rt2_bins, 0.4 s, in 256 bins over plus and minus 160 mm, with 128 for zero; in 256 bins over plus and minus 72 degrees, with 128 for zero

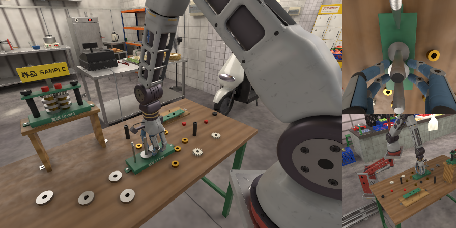R 607 -327 46, -1 -1 -100, 68 -74 0, 36, tips 19 -26 146, 18 26 146, -18 28 146, -18 -29 146. Base. Camera 501 223 516, 5 -87 -49, -100 -5 -2

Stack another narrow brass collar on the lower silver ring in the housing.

0 128 128 166 128 128 128 172 127 127 129 128 129 129 128 128 128 128 127 128 128 128 128
